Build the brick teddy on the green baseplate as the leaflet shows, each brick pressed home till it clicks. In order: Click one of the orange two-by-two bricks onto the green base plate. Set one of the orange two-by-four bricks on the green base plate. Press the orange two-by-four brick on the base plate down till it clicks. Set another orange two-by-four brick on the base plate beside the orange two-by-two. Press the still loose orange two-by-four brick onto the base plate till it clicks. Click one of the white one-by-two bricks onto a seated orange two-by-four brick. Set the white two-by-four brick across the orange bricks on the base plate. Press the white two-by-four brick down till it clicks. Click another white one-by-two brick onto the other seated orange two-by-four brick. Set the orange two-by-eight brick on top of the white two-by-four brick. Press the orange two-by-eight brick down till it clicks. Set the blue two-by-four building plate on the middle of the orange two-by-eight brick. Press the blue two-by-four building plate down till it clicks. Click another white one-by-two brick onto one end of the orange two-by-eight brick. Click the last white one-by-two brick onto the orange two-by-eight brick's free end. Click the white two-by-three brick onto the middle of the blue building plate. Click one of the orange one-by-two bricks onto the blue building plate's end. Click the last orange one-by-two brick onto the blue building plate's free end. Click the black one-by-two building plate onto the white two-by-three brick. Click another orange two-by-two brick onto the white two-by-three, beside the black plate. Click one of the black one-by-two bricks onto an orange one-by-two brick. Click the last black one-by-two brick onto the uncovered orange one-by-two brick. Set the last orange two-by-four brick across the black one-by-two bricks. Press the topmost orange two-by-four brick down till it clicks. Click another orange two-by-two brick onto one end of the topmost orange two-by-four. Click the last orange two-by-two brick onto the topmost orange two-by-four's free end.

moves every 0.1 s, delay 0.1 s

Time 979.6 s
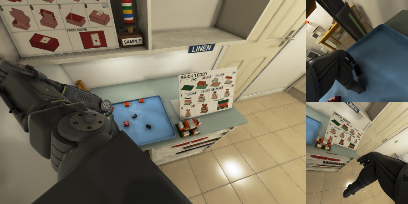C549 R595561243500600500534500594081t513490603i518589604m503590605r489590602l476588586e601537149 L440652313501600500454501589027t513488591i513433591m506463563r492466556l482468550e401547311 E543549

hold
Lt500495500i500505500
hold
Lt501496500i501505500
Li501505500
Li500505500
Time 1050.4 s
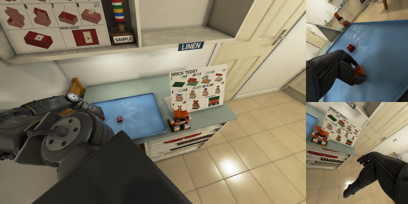C549 R595561243500600500534500594081t513490603i518589604m503590605r489590602l476588586e601537149 L411647340500600500400500495018t512482605i512440606m505464562r492466555l482467550e390564280 E543549

L500491499t501490498i502512497
L501478499t502478493i504523492m500500498r500500498l500500498
L508464499500502500500t504469488i506531486m500500497l501500498
L523456499500505500500t503469488r500500498l501500498
L539457498500510500500t503468487i505531486m500500497r500500498l501500498
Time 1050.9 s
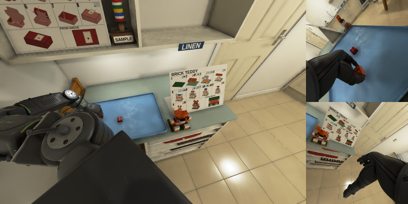C549 R595561243500600500534500594081t513490603i518589604m503590605r489590602l476588586e601537149 L413640340500600500400500496015t513480604i512442605m505464560r492466553l483467548e390561278 E543549

L554464498500514500500i506531486r500500498l500500498
L563473497500517499500m500500497r500500498l500500498
L567479497500520499500
L568481497500521499500m500500497r500500498l500500498
L568482497499523499500
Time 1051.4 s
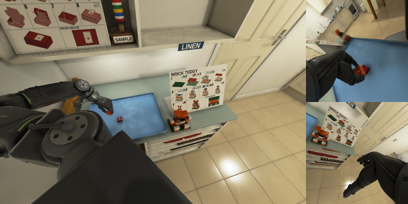C549 R595561243500600500534500594081t513490603i518589604m503590605r489590602l476588586e601537149 L436626340500600501402499518015t513480604i512442605m505463556r492466550l483467545e389554282 E543549

L569483497499523499500
L569483496500524499500m500499499r499499498l500499499
L569483496500524500500
L568483496500525500500
L568483497500525499500
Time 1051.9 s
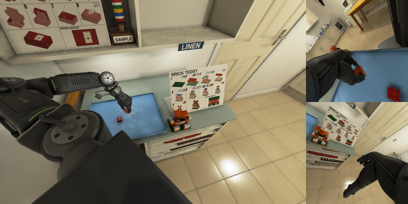C549 R595561243500600500534500594081t513490603i518589604m503590605r489590602l476588586e601537149 L464619338499600500413499550015t513480604i512442605m505463553r491465548l482466544e395553301 E543549

L568483497500525499500
L567482496500524499500
L568482496500524499500
L567482496500524499500
L568483496500524499500
